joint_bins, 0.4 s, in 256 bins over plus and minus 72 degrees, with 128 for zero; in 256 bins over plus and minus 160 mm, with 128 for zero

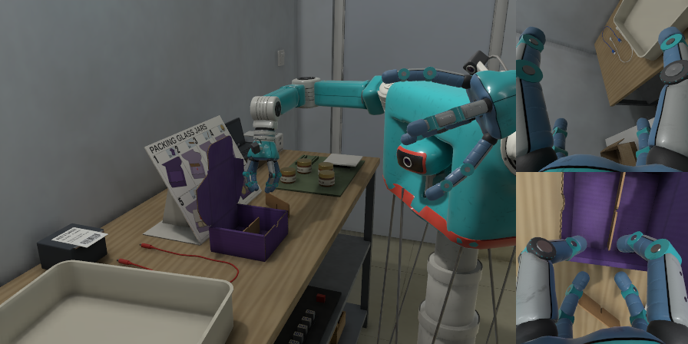R joints 64 69 -59 115 89 -74 128, 443 -235 141, 13 26 -96, 36 -91 -20, 45, tips 0 -30 123, 29 0 124, 0 29 123, -29 0 123. L joints 9 72 53 129 -90 84 -92, 368 432 447, 89 -27 -37, -39 -86 -32, 126, tips 0 73 123, 73 0 123, 0 -73 123, -73 0 123. Torso joints 469. Base. Camera 629 925 584, -14 -94 -32, -99 16 -3

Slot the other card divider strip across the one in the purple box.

113 152 134 130 150 125 55 91 128 128 128 128 128 128 128 128 128 128 128 128 128 128 128 128 128 128 128 255 128 128 128 128 128 128 128 128 128 128 128 128 129 128 128 128
